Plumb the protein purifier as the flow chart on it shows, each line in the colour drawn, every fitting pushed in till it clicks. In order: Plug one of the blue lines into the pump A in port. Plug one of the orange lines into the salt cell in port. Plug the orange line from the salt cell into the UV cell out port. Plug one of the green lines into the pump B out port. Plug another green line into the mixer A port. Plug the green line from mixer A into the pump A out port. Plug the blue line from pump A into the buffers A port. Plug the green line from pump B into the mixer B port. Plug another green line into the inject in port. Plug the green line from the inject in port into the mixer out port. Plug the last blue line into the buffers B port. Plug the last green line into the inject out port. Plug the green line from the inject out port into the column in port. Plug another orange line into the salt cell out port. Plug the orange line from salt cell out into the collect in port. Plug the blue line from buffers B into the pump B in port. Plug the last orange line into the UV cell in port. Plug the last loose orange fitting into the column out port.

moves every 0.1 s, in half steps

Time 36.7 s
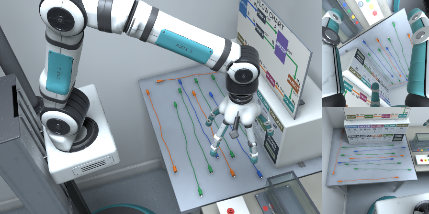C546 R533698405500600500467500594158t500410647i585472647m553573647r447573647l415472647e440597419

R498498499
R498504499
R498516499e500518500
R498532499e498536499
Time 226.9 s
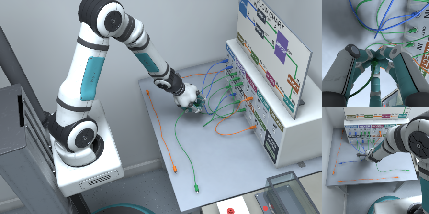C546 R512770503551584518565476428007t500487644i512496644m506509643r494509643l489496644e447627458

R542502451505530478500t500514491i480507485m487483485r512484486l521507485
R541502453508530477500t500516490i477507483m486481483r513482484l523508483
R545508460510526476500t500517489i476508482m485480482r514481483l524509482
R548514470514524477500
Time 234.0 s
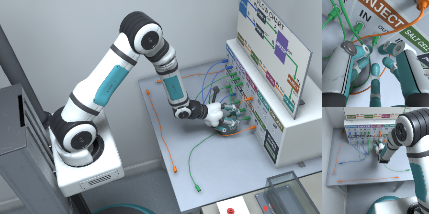C546 R544776488582555515502524403029t500478647i521493647m513518646r487518647l479493646e468645462

R427452459494524517500
R423452453495528515500
R432460446495530515500
R444470439499530515500
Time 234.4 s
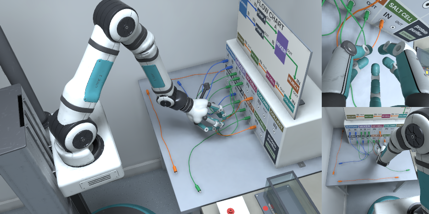C546 R528767478576565498480519404029t500478647i521493647m513518646r487518647l479493646e454631457

R459484434501532515500
R471492429501534515500
R477496429502534513500
R479498430504534512500
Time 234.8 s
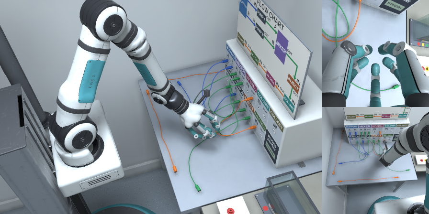C546 R521765463566573482456518412029t500478647i521493647m513518646r487518647l479493646e448625451

R480498434506534513500
R479498436506534513500
R479498436507534511500
R480498439509534511500t500502500i498501500m499499500r501498500l501501500
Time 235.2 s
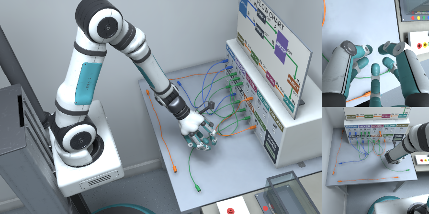C546 R516765449553580471434517427029t500478647i521493647m513518646r487518647l479493646e447623445

R482498439509534509500t500503499i496501499m498498499r502497499l503501499
R482498441512534508500t500508496i489504494m493491494r507490494l511504494
R480502445512534508500t500501500i499500500m499499500r501499500l501500500
R483504450512534508500t500503499i495502498m497496498r503496498l505502498
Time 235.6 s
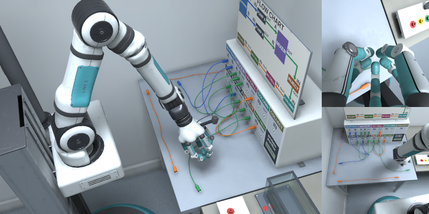C546 R511766437539586466416517448016t500483644i514495644m509513643r491512644l486495643e446621439

R483514456511532510500t500506497i491503495m495493496r505493496l508503496
R485524461513532511500t500498501i502499501m502502501r499502501l497499501
R485532468513532511500i506498503m503504503r496505503l494498503
R484534472513532511500
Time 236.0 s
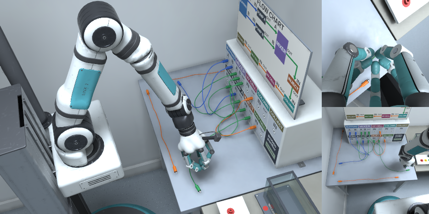C546 R508771429523592467405514472017t500482645i514495644m510513644r491513645l485495644e450622435

R485536476513532511500
R489536477514530509500
R491532482515528507500
R495526490513526506500
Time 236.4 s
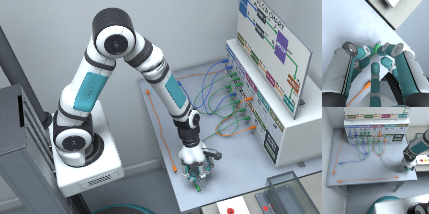C546 R505779424510596474400509496023t500480646i518494646m511515646r488516646l481494646e458626432

R497518495509518503500
R499512497506510502500
R498504499504504501500
hold
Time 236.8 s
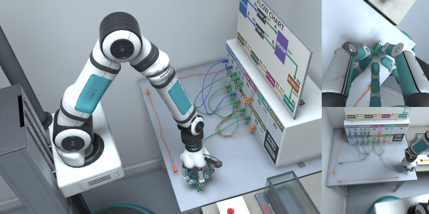C546 R505782424505597478400507506023t500480646i518494646m511515646r488516646l481494646e461628431

hold
hold
R499500497
hold
R496502499500496500500
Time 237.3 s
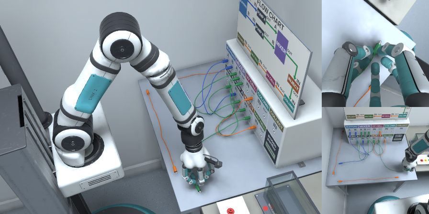C546 R505782424505597478400507506023t500480646i518494646m511515646r488516646l481494646e461628431

R494506500500490500500
R490512499500482500500
R489514501501476498500
R490512499501480498500
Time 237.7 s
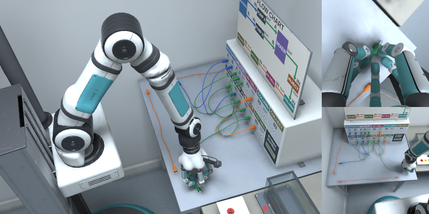C546 R503785424508597479400507494023t500480646i518494646m511515646r488516646l481494646e462629431

R492510497500486500500
R498516493
R503524491
R503522492
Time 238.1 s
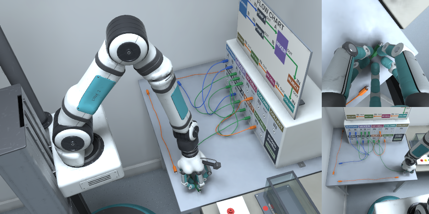C546 R503789423509597479401507487023t500480646i518494646m511515646r488516646l481494646e466631431

R499516496
R499510497
R498510499i501500501
R499510496
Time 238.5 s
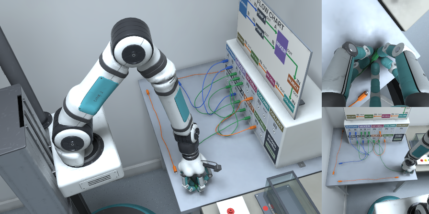C546 R503791423510597479401507488023t500480646i518495645m511515646r488516646l481494646e468633431

R501508490i502498502
R504508489
R503508491t500501500i504498503m500500501r501499500l501500500
R499508496492500497500t500501500i502498501m500500501r501500500l500501500
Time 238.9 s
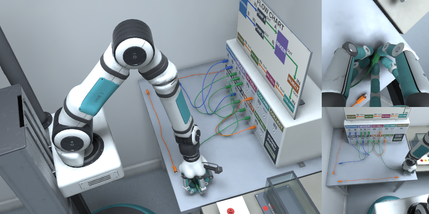C546 R504792421509597479401507488023t500480646i519494646m511516646r489515646l482494646e469633430

R496502501480500491500t500503498i496501498m497496497r503496498l504501498
R495502503473500487500t500505498i494502497m495494496r503495497l506502497
R497502503471500486500t500504498
R499496504477498488500t500504498i493502496m497495497r503495497l505502497
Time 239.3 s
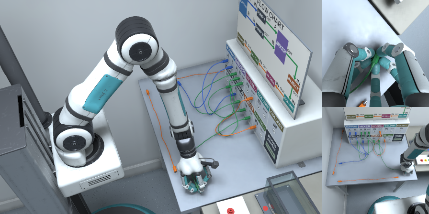C546 R504792421517591462402512486013t500485644i517494645m508511644r492512644l486495644e470636439

R499492504482498490500t500502499i494502497m498497498l504502498
R496490501489500494500t500502499i494502497m498497498l505502498
R498492499t500502499i496502498r502497498
R499490497496500499500m497497498l504502498
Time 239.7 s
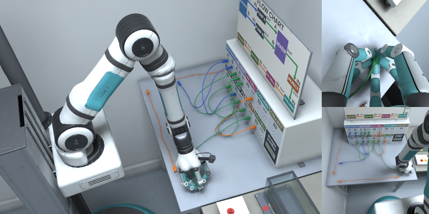C546 R504791422521586455403515484011t500486644i514495644m508510643r492511643l487495644e470637443

R498484499495500496500i496501498
R497474501491500495500
R497466501485500493500
R498472499489500494500
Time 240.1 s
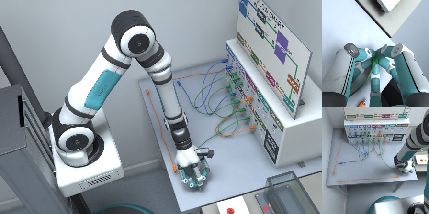C546 R504785422524582448403518483010t500486644i514495644m507510643r493510643l488495643e466635445

hold
R499498497
Rr502497499
hold
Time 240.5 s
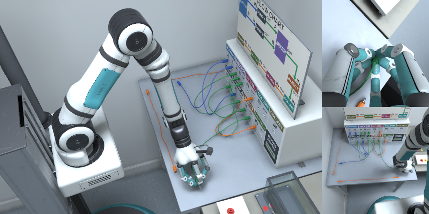C546 R504784422525581447403519482010t500486644i514495644m507510643r493510643l488495643e465634446

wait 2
R498500499r502497498
hold
R499500497
hold
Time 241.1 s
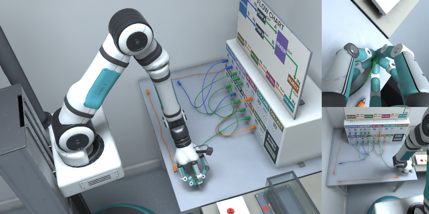C546 R503784422525581447403519482010t500486644i514495644m507510643r493510643l488495643e466634446

hold
R497496501498496499500t500504498i493502496m496494496r504495496l507503496
R497490503496490499500t500511494i484505490m490487490r509487490l516506490
R499484510494482498500t500516490i477508484m486481483r513481484l523508483
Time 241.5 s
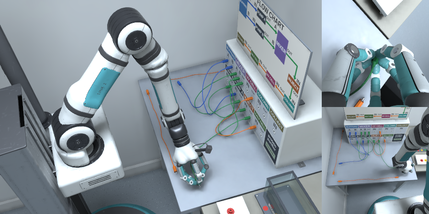C546 R503783423528580447404519477008t500487643i513496643m507509643r494509642l489495643e465634446

R505480516491474497500t500516490i478508484r513482484
R515476526489468494500
R523476533490466492500r512483485l521508484
R530478537490466492500
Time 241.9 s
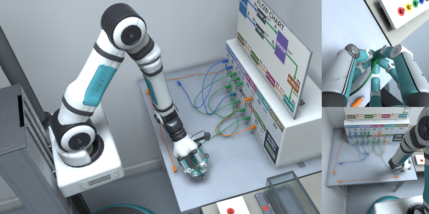C546 R508778429544574449414520453007t500488643i512496643m506509642r494509642l489496642e461632450

R535478541492466491500
R540476545493464489500
R542474546492464487500
R542474546492466485500
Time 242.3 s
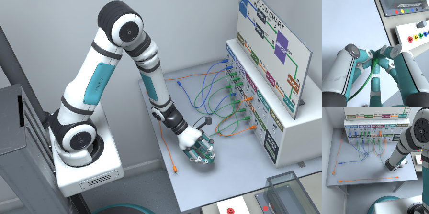C546 R517773440562566459431522431007t500488643i512496643m506509642r494509642l489496642e459632453

R543474548494466485500
R546474551495466484500
R548472552496466482500
R548472552497466482500
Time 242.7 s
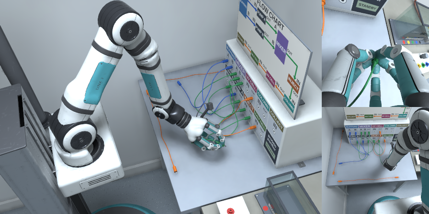C546 R528767452579556475454526415007t500488643i512496643m506509642r494509642l489496642e458632454

R548472552497466482500
R549470554498468480500
R551470555498468480500
R550472552499468478500
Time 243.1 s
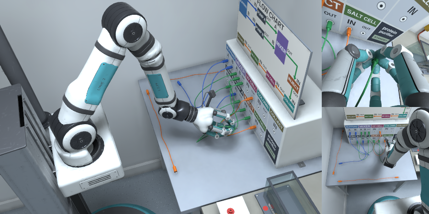C546 R539761464589546492477529407007t500488643i512496643m506509642r494509642l489496642e461634455

R551472551501468479500
R550476546501468479500
R550480540501470479500
R549490531502472482500
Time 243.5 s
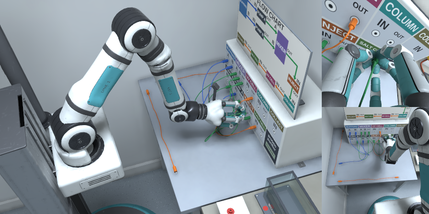C546 R551755477594530516506530405007t500488643i512496643m506509642r494509642l489496642e466638453

R544496519503476484500
R531500508502482488500
R518500502501488492500
hold
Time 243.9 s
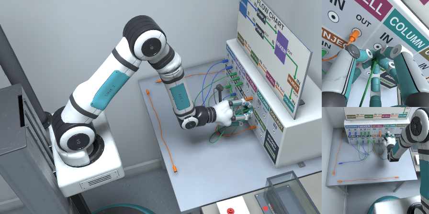C546 R558755479594522527520530407007t500488643i512496643m506509642r494509642l489496642e473643451

hold
Rt500515489i479507484m487481483r511483486
hold
R501498498
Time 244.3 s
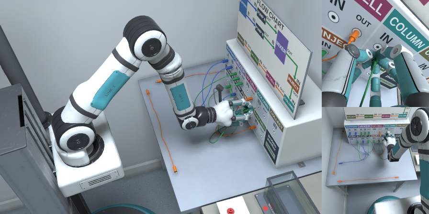C546 R558755479594522527520530407007t500488643i512496643m506509642r494509642l489496642e473644451

R508498501501498504500
R514496503500498506500
R515496501499498504500
R513496500
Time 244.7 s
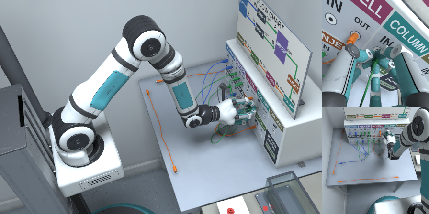C546 R561755480593525528520530407007t500488643i512496643m506509642r494509642l489496642e473643450

R510498501
R508498501
hold
hold
hold
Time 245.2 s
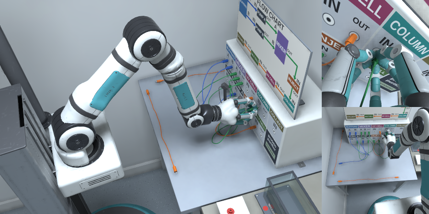C546 R562755480592525528520530407007t500488643i512496643m506509642r494509642l489496642e473643449

R502498501501502496500t500519486i475508480m484478478r514480481l525509479
R503498499503502492500t500523482i470510473m481473470r518475474l530511472
R504498499503502492500t500524481i469510472m481472469r518474473l531511471
R506498500503502492500
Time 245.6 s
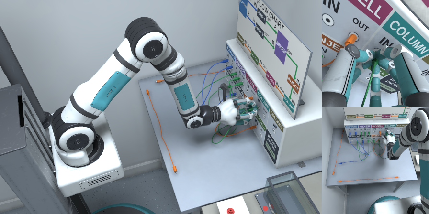C546 R562755480594522528520530407006t500488643i512496642m506509642r494509642l490496642e475645451

R508498501
R512498502
R515498501
R516500501
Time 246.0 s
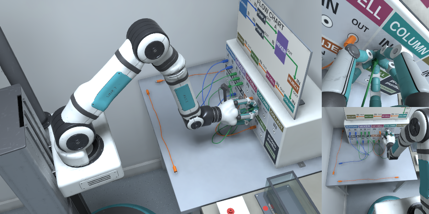C546 R563756481594520527521530407006t500488642i512496642m506509642r494508642l490496642e476646451

R516500503
R518500502
hold
R520502503t500523482i468510470m481473470r519474471l531511471
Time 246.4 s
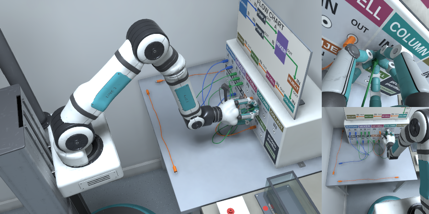C546 R564756481594520527521530407006t500488642i512496642m506509642r494508641l490496642e476647451

hold
hold
R510500501
R503500499t500518487i474508479m485478479r515479480l525509480
R501498498t500506496i490503494m494492494r506492494l509503494
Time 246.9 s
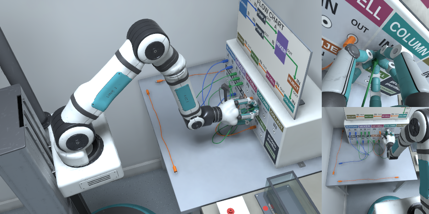C546 R563756481594519527521530407006t500488642i512496642m506509642r494508641l490496642e476647451

Rt500499500i499500500m499500500r500499500l501500500
R501498498i501500500m500501500r500501500l499500500
hold
R499500497t500500499i500500499m500500499r500500499l500500499
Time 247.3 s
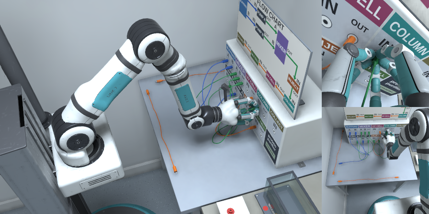C546 R563756481594520527521530407010t500486643i514496643m507511643r493510642l488495643e476646451

R497500497i500500499m500500499r500500499l500500499
R493498496t500500499
R487498496
R481498494
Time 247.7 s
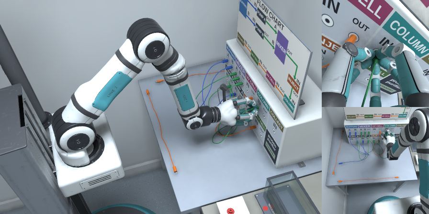C546 R562756480594520527521530407012t500485642i515495643m508511642r493511642l487495642e475646451

R479496493
R484494492499500504500
R487492494497500509500t500499501m500501500r499501501l499500501
R489488496494502517500t500496503i503499503m503504503r497504503l495499503
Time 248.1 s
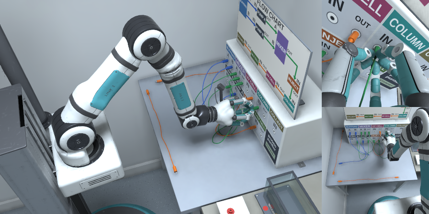C546 R558755479593525527519529406012t500485643i514496642m508511642r492511642l487495642e473643450

R485484495492504525500t500494503i505498503m504505503r496506503l493499503
R477482492492502531500t500494502i506498503m504505503r496506503l493499503
R473482493491500535500t500496502m503504502r497504502l495499502
R457482496489498532500r498503502l497499502
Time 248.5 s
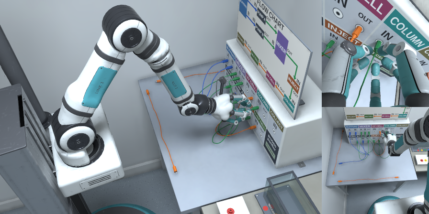C546 R553752479585547523511526404026t500478646i520494646m512517646r488517645l480494646e462632446

R440482503488494530500t500499501i502499501
R422486508485486525500m501501501r499501501
R408488511483480520500
R403492520482476515500
